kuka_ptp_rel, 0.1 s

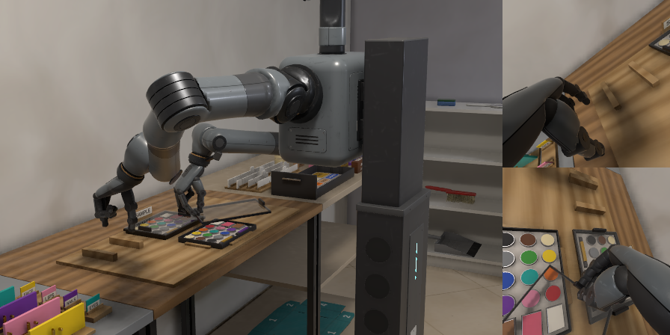R joints 31 35 -47 106 43 -79 8, 512 -76 66, -19 -24 -95, 63 72 -31, 2, tips 16 38 123, 24 56 124, 6 56 124, -13 42 56. L joints 27 95 -62 133 24 -47 85, 484 300 129, 0 0 -100, -100 -9 0, 47, tips 17 -4 124, 27 -89 125, 6 -44 75, -13 -40 67. Torso joints 669. Base. Camera -609 1496 611, 50 -84 -21, -86 -51 -1

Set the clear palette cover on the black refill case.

R: PTP_REL {A1 0.64, A2 -0.98, A3 -1.37, A4 0.24, A5 0.38, A6 -0.15, A7 -1.67}
R: GRIP(0.0)
L: GRIP(47.1)
